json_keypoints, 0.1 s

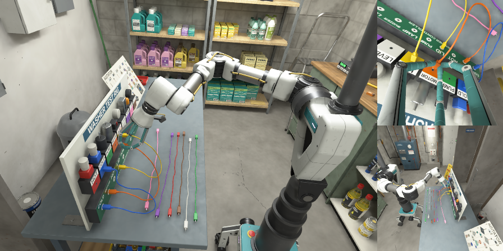R 719 20 204, 51 8 -86, -16 99 0, 4, tips 0 -18 196, 3 2 199, -3 1 199. Base. Camera 395 642 783, 10 -81 -57, -99 -16 6
{"arm": {"points": [658.6, 9.7, 307.5, 721.1, 7.7, 204.4, 717.3, 31.5, 204.4], "thumb": [0.0, -18.4, 196.4], "index": [2.8, 1.9, 199.3], "middle": [-3.3, 1.3, 199.3]}, "base": [0.0, 0.0, 0.000]}

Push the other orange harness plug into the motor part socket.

{"arm": {"points": [668.6, 11.4, 307.4, 736.5, -22.7, 204.0, 720.6, 67.2, 204.2], "thumb": [0.0, 18.0, 180.5], "index": [-46.4, -26.8, 161.9], "middle": [46.4, -26.8, 161.8]}, "base": [-0.1, 0.1, 0.000]}
